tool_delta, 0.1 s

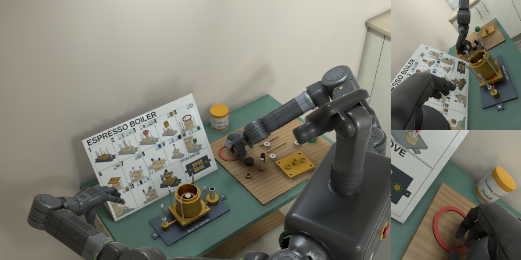R 82 1253 1260, 0 100 0, -49 0 87, 8, tips 18 30 106, 18 64 108, 6 43 74, -10 40 66, -21 39 60. L -318 1072 858, 19 96 21, -61 28 -74, 96, tips 15 12 123, 21 -106 124, 4 -106 125, -13 -107 122, -28 -104 102. Base. Camera 1281, -4 66 75, 100 6 0

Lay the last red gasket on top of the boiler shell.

R500500500500500500499t500500500i500500500m500500501r500500500l500500500 L500500500 B500500500
